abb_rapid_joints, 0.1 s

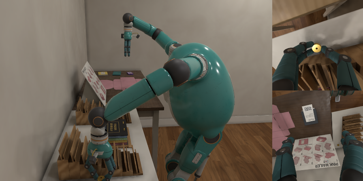R joints 107 95 -58 109 116 -110 -45, 387 -343 368, 1 0 -100, 0 100 0, 126, tips 0 -75 146, 12 74 147, -12 74 147. L joints 79 94 -95 76 -69 58 -18, 430 591 35, 1 -1 -100, 98 -21 1, 18, tips 0 17 144, 12 -18 146, -12 -18 146. Torso joints 451. Base. Camera 285 1313 576, 2 -96 -28, -100 -3 1
T_ROB_R: MoveAbsJ [106.6,95.1,-57.9,109.0,115.6,-109.9,-45.0], vmax, fine, tool0;
T_ROB_R: g_MoveTo 126.1;
T_ROB_R: Set_thumb [0.0,-74.9,145.6];
T_ROB_R: Set_index [11.5,73.6,146.7];
T_ROB_R: Set_middle [-11.5,73.6,146.7];
T_ROB_L: MoveAbsJ [78.9,93.7,-95.1,76.1,-68.6,58.2,-18.2], vmax, fine, tool0;
T_ROB_L: g_MoveTo 17.8;
T_ROB_L: Set_thumb [0.0,17.1,144.2];
T_ROB_L: Set_index [11.5,-17.9,145.8];
T_ROB_L: Set_middle [-11.5,-17.7,145.8];
Set_torso [451.3];
Set_base [0.0,0.0,0.0];

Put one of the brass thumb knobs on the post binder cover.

T_ROB_L: MoveAbsJ [82.8,97.6,-93.2,79.0,-70.0,63.8,-11.0], vmax, fine, tool0;
T_ROB_L: g_MoveTo 3.3;
T_ROB_L: Set_thumb [0.0,7.1,140.3];
T_ROB_L: Set_index [11.5,-9.7,143.3];
T_ROB_L: Set_middle [-11.5,-9.6,143.3];
Set_base [-0.1,0.0,0.0];
